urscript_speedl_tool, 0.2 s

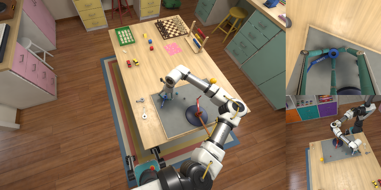R 181 900 399, 0 100 0, 99 0 16, 35, tips 0 -23 200, 21 12 200, -21 12 200. Base. Camera 925, -1 91 42, 100 1 0

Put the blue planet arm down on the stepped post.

speedl(in_tool([0.000, 0.000, 0.000, 0.00, 0.00, 0.00]), a=5)
rq_move(229)
set_thumb([0.000, 0.035, -0.007])
set_index([-0.040, -0.022, -0.010])
set_middle([0.044, -0.025, -0.011])
set_base([0.000, 0.000, 0.00])
